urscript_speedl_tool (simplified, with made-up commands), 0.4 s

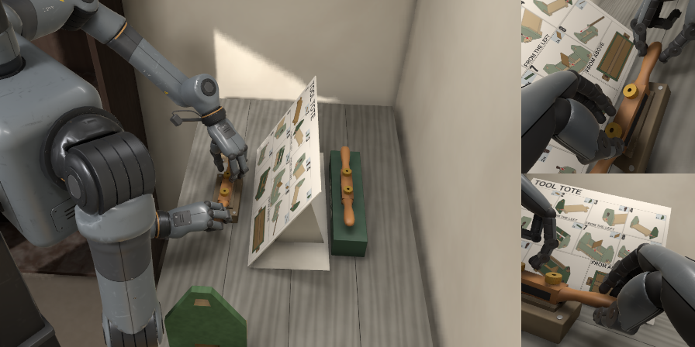R -101 998 895, 53 72 45, 83 -55 -8, 21, tips 17 28 124, 25 63 125, 6 66 125, -13 41 65. L -82 980 1041, -2 100 0, -74 -1 67, 31, tips 17 -23 124, 26 -71 125, 6 -71 125, -13 -41 66. Base. Camera 1063, 0 69 73, 100 0 0

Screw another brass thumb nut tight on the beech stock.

right: speedl(in_tool([0.000, 0.000, 0.000, 0.00, 0.00, 0.00]), a=5)
right: rq_move(206)
right: set_thumb([0.000, 0.000, 0.000])
right: set_index([0.000, 0.000, 0.000])
right: set_middle([0.000, 0.000, 0.000])
right: set_ring([0.000, 0.000, 0.000])
left: speedl(in_tool([-0.002, -0.005, 0.000, 0.01, 0.02, -1.99]), a=5)
left: rq_move(172)
left: set_thumb([0.000, 0.000, 0.000])
left: set_index([0.000, 0.000, 0.000])
left: set_middle([0.000, 0.000, 0.000])
left: set_ring([0.000, 0.000, 0.000])
set_base([0.000, 0.000, 0.000])
